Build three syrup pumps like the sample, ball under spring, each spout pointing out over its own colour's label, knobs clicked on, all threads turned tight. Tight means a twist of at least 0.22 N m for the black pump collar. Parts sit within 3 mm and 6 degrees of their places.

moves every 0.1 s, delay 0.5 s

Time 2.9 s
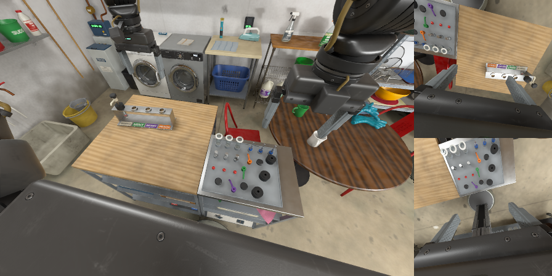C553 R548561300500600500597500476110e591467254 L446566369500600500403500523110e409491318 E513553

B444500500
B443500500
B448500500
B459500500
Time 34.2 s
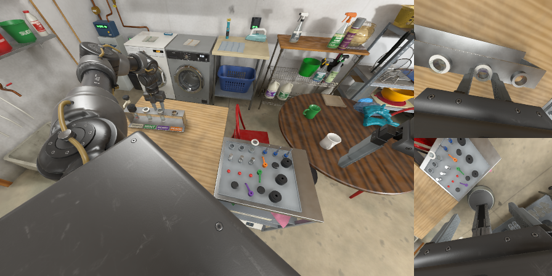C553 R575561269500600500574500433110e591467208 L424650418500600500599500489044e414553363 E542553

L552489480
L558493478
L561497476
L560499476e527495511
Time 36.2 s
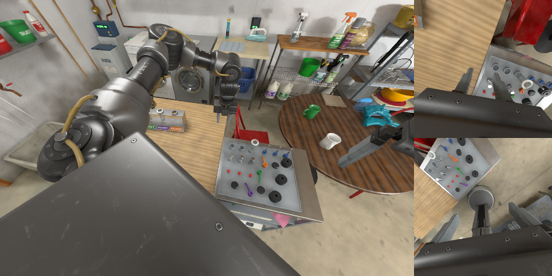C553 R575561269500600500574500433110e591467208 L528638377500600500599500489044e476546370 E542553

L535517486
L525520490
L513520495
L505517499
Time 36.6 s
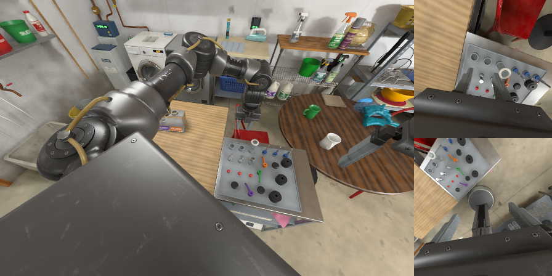C553 R575561269500600500574500433110e591467208 L553642367500600500599500489044e500551361 E542553

L501512500
L500506501
hold
hold
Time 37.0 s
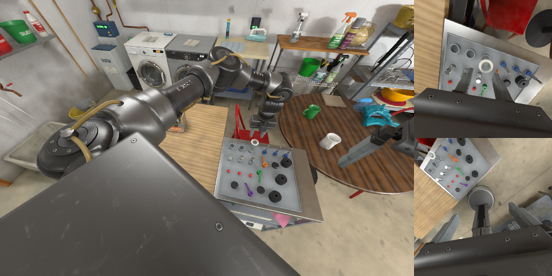C553 R575561269500600500574500433110e591467208 L567649362500600500599500489044e512557353 E542553

L500500499
hold
hold
hold
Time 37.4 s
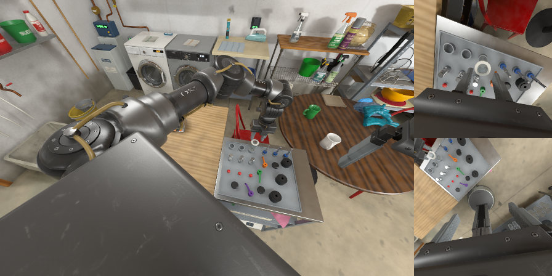C553 R575561269500600500574500433110e591467208 L568653362500600500599500489044e513559352 E542553

L499507500
L499513500
L500515500
L500512500
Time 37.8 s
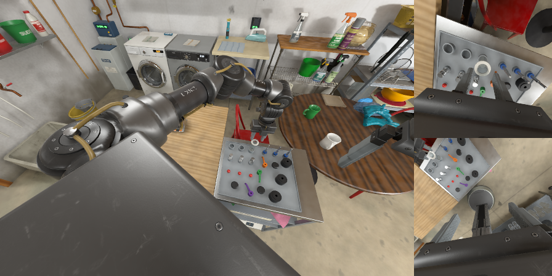C553 R575561269500600500574500433110e591467208 L568654362500600500599500489044e513559352 E542553

hold
L500502499
hold
L500500500500500500478
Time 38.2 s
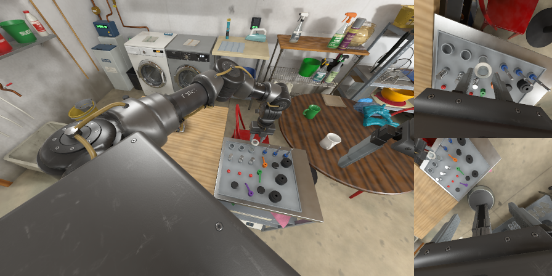C553 R575561269500600500574500433110e591467208 L568658362500600500599500489044e513562351 E542553

hold
hold
hold
hold
hold
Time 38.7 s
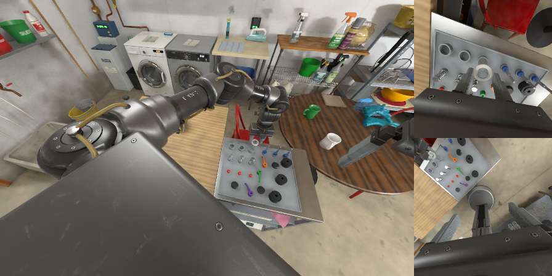C553 R575561269500600500574500433110e591467208 L568659361500600500599500489044e514564351 E542553

L500500500500500500494
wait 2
L500490500
L499480500e496482505
L497473501
L492471503
L482470508
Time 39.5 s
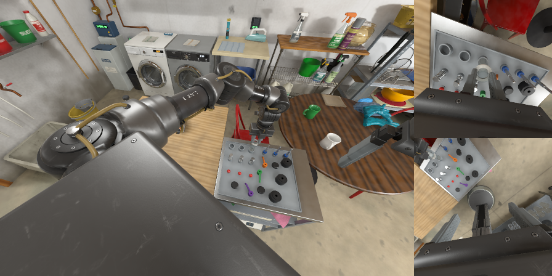C553 R575561269500600500574500433110e591467208 L568660362500600500599500489027e514564351 E542553

L471472513
L459475519
L450476523
L445479524e447473522
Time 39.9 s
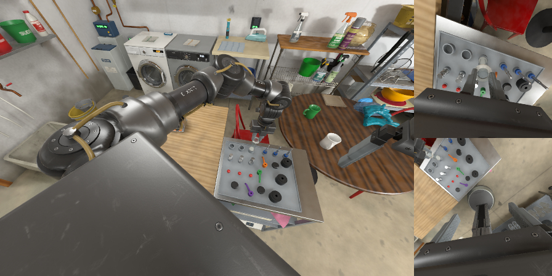C553 R575561269500600500574500433110e591467208 L567651362500600500599500489027e511555354 E542553

L443481524e448473517
L443482525
L443485525
L442486526
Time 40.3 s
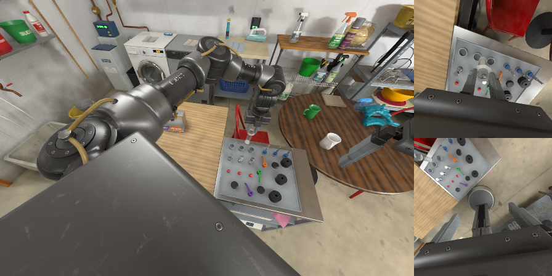C553 R575561269500600500574500433110e591467208 L553640368500600500599500489027e494547364 E542553

L442486526
L442485526
L442486526
L442486525e453492495
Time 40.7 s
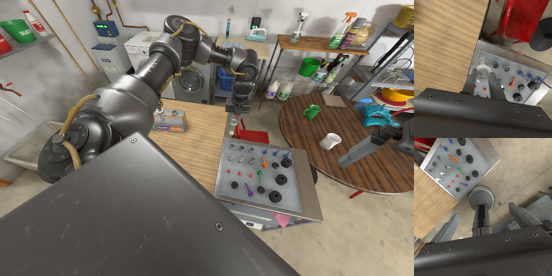C553 R575561269500600500574500433110e591467208 L530632379500600500599500489027e471539370 E542553

L442486525
L444486525
L443487527
L442489527
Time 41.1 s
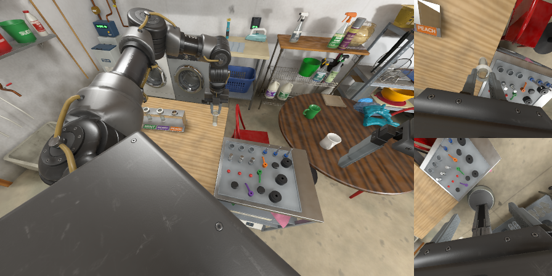C553 R575561269500600500574500433110e591467208 L505626390500600500599500489027e448536371 E542553

L442492526
L447496523
L454500520e485501495
L464507516e491502497
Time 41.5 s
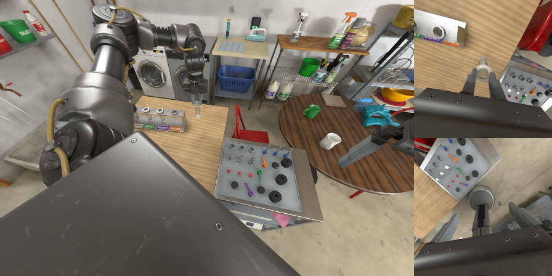C553 R575561269500600500574500433110e591467208 L481620401501600500599499489027e431534368 E542553

L474513513
L485517507
L494516503
L499512501
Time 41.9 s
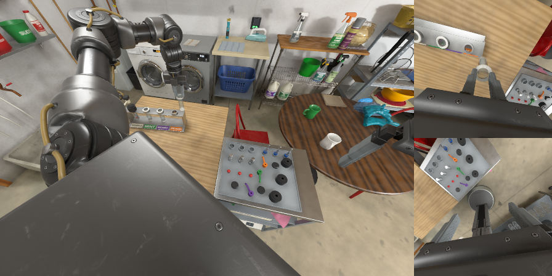C553 R575561269500600500574500433110e591467208 L458617411501600499599499489027e421535365 E542553

L500506500
hold
hold
hold
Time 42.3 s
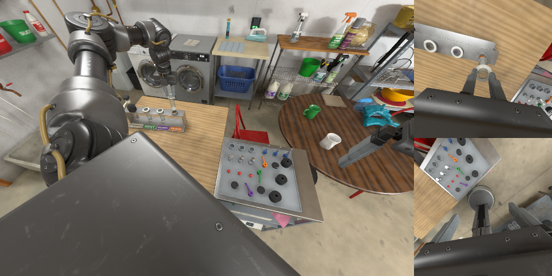C553 R575561269500600500574500433110e591467208 L448623415500600500599500489027e419538365 E542553

hold
hold
L501505499
L501509499
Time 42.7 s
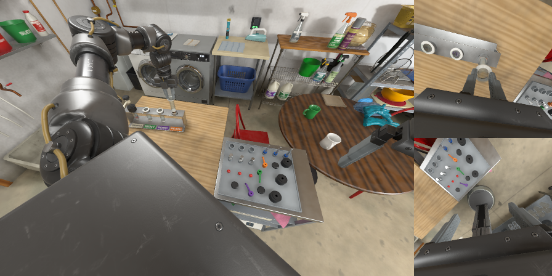C553 R575561269500600500574500433110e591467208 L448626416500600500599500489027e419539365 E542553

L500509499
L500507500
L500504500
hold
hold
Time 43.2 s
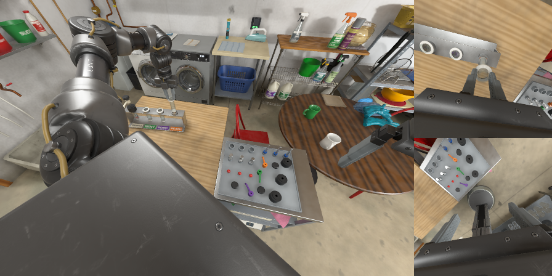C553 R575561269500600500574500433110e591467208 L448628416500600500599500489027e419540365 E542553

hold
hold
L500509500
L500519500
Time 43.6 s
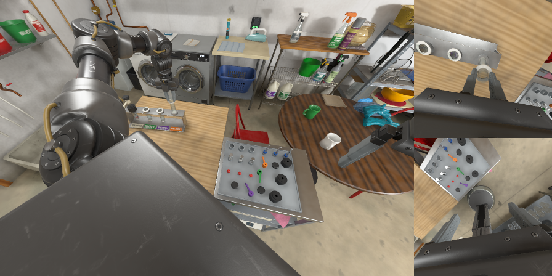C553 R575561269500600500574500433110e591467208 L448630416500600500599500489027e420541365 E542553

L500528500
L500533500e502520503
L500534500
L500531500
L501521500
L500512499
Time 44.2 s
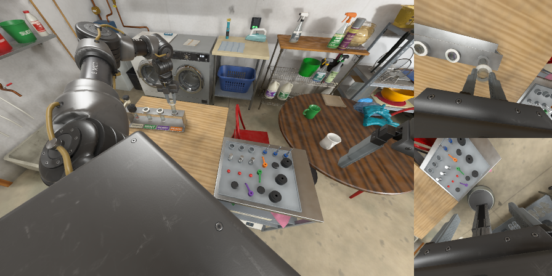C553 R575561269500600500574500433110e591467208 L448637416500600500599500489027e421544366 E542553

L500505499
hold
hold
hold
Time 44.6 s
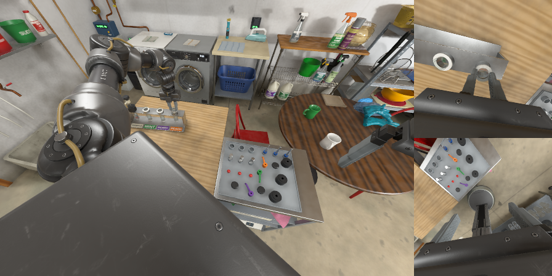C553 R575561269500600500574500433110e591467208 L448649416500600500599500489027e423551367 E542553

L500500500500500500513
hold
hold
hold
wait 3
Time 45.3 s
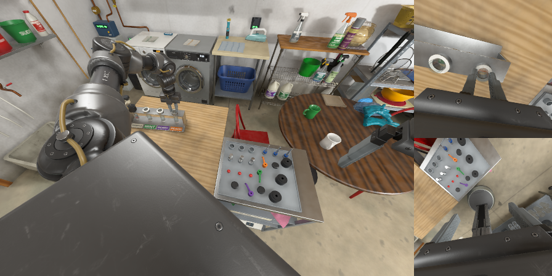C553 R575561269500600500574500433110e591467208 L448651416500600500599500489027e423552367 E542553

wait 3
L500491500500500500494
L502483499
L507480493
L514483484501500500500
L525490472
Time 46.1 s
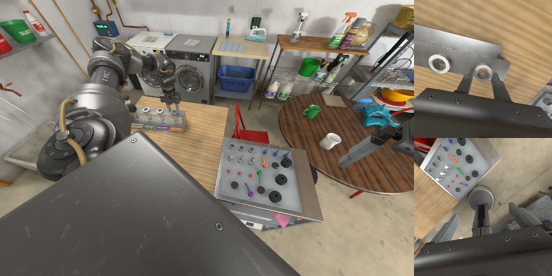C553 R575561269500600500574500433110e591467208 L448651416500600500599500489040e423552367 E542553

L536496462501500500500
L542502456502500500500
L545505453e509501503
L544508453501500499500e516500506
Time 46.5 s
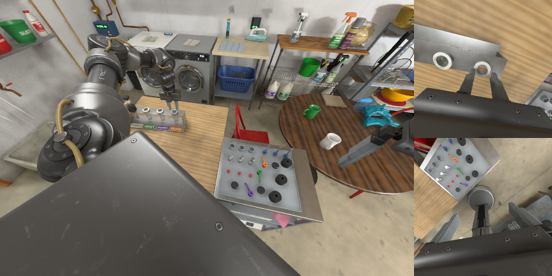C553 R575561269500600500574500433110e591467208 L450645414500600500599500489034e420549366 E542553

L544508453502500499500
L544508453
L543509454501500500500
L544509454501500500500e546505510
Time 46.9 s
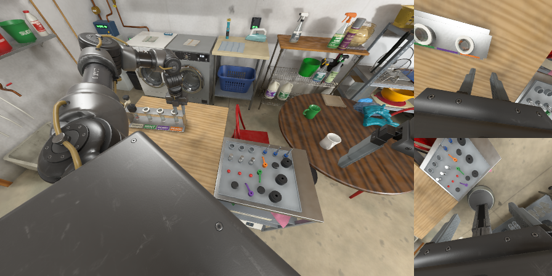C553 R575561269500600500574500433110e591467208 L465643398500600503599500489034e420549366 E542553

L544510454502500499500e551505509
L543511454502500499500
L543512454502500500500
L543513455
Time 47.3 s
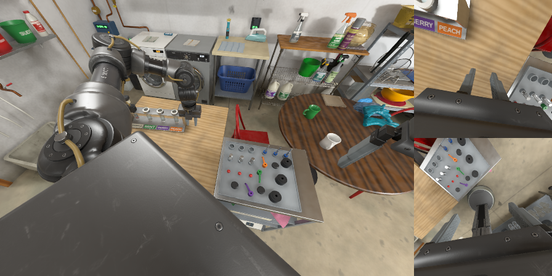C553 R575561269500600500574500433110e591467208 L483647378501600506599500489034e432550370 E542553

L542516455501500500500e568514493
L539518458502500499500
L536519462502500499500
L531521467
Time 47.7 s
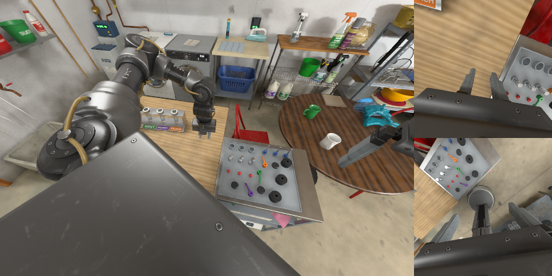C553 R575561269500600500574500433110e591467208 L501651359501600509599500489034e455553373 E542553

L525523473501500500500
L518525480
L513526486501500499500
L507524493501500499500
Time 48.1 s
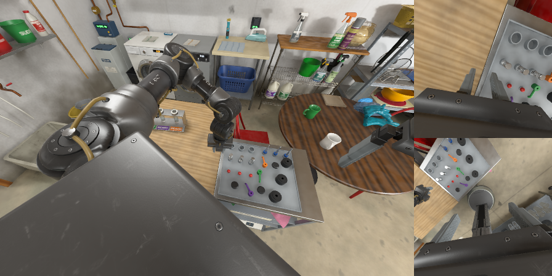C553 R575561269500600500574500433110e591467208 L518658340501599512599500489034e482561368 E542553

L502519497
L500511499
L500505500
L500502500
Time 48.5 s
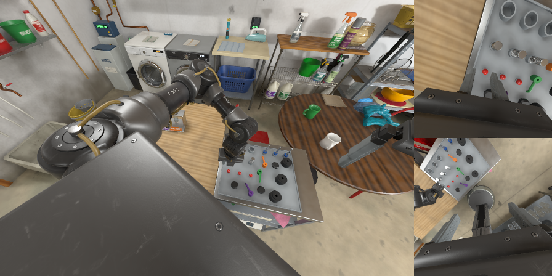C553 R575561269500600500574500433110e591467208 L528668330501599513599500489034e495571361 E542553

hold
hold
hold
L500506501
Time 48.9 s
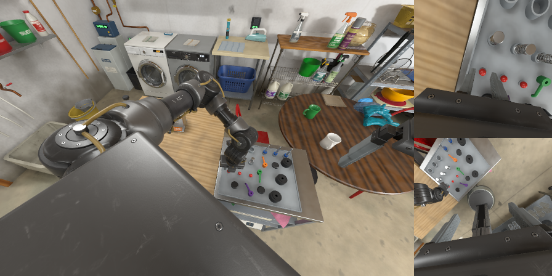C553 R575561269500600500574500433110e591467208 L530675328502599514599500489034e496575360 E542553

L500513501
L500515501e501508497
L500513500
L500507500
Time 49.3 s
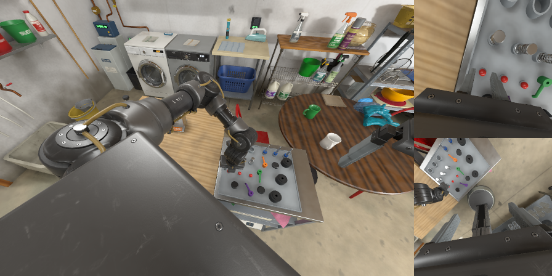C553 R575561269500600500574500433110e591467208 L530676328502599514599500489034e496575360 E542553

hold
hold
L500500500500500500481
hold
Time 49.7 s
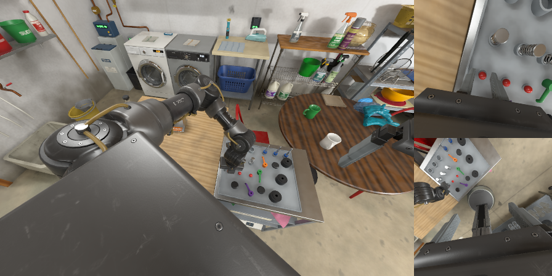C553 R575561269500600500574500433110e591467208 L530681329502599514599500489034e496578359 E542553

hold
hold
hold
hold
L500500499500500500496
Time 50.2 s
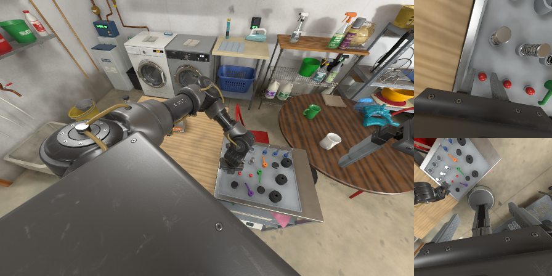C553 R575561269500600500574500433110e591467208 L530682329502599514599500489030e496579358 E542553

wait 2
L499491501500500500505
L498482502
L496476507
L492475514
L488473524
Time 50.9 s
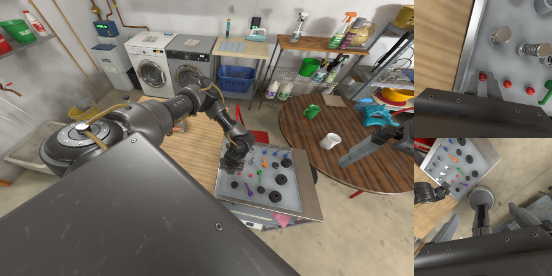C553 R575561269500600500574500433110e591467208 L530682329502599514599500489017e496579358 E542553

L483474531
L478475540
L473476547e452471518
L470477551
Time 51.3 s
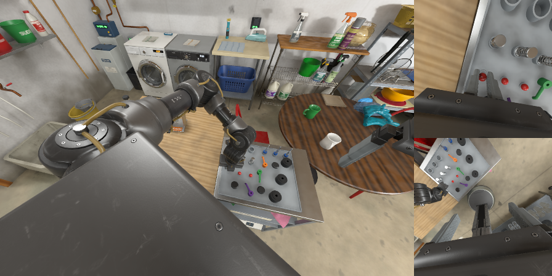C553 R575561269500600500574500433110e591467208 L528673332502599514599500489017e493572362 E542553

L468479552
L466481552
L465483551
L464485549
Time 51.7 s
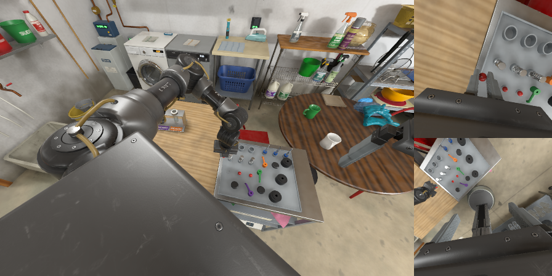C553 R575561269500600500574500433110e591467208 L519662348502599514599500489017e477561369 E542553

L463487545e457488497
L462487541
L461488539
L460489536
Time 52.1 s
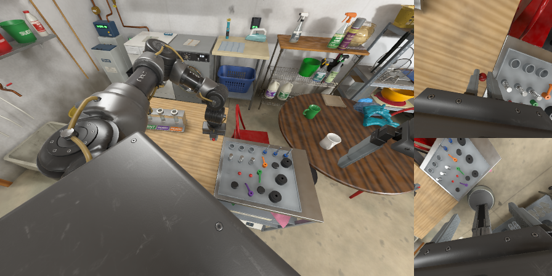C553 R575561269500600500574500433110e591467208 L505654370502599514599500489017e454554373 E542553

L457488535
L454488532
L452488530e469495489
L449488527e470495488
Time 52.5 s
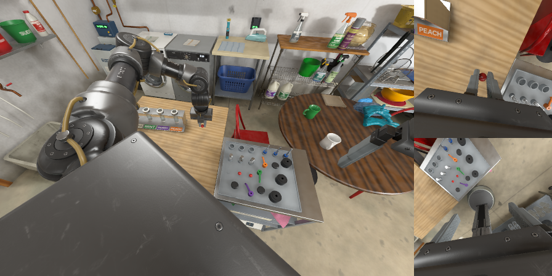C553 R575561269500600500574500433110e591467208 L489649388502599514599500489017e436550371 E542553

L448488525
L444488523
L441488522
L439489519
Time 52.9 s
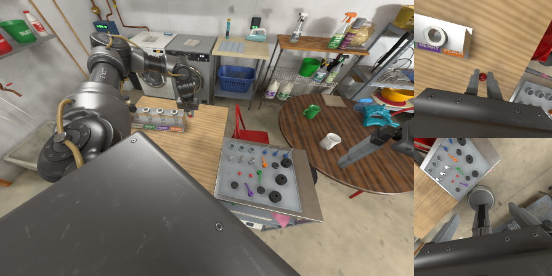C553 R575561269500600500574500433110e591467208 L470644402502599514599500489017e421548366 E542553

L438490517
L437492514
L439494513
L443498511
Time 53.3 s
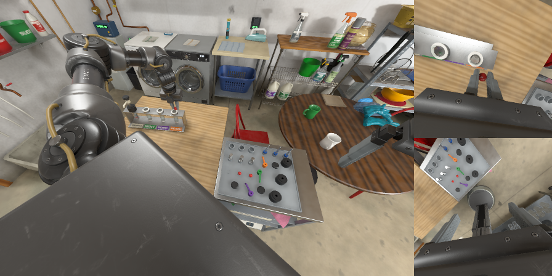C553 R575561269500600500574500433110e591467208 L447638412502599514599499489017e408548360 E542553

L450502510
L460509507
L471514505
L485516503
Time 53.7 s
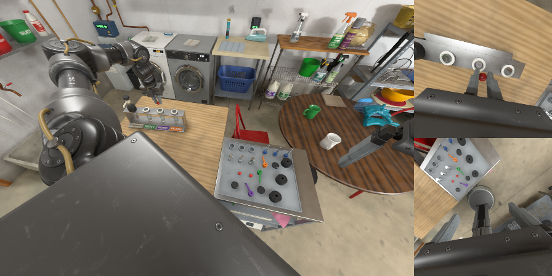C553 R575561269500600500574500433110e591467208 L420635419502599514599499489017e399549355 E542553

L494516501
L499511500
L500506500
hold
